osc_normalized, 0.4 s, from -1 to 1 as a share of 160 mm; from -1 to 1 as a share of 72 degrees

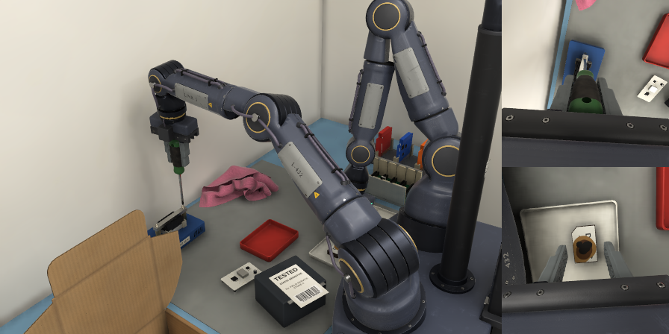R 265 -94 48, 4 31 -95, 99 -12 0, 50. L 657 38 227, 4 -5 -100, -100 -8 -4, 31. Base. Camera -202 952 939, 49 -70 -52, -83 -55 -5

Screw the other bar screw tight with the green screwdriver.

[0.000, 0.000, 0.000, 0.000, 0.000, 0.000, 0.09, -0.003, 0.001, -0.043, -0.020, -0.001, 0.375, 1.00, 0.000, 0.000, 0.000]
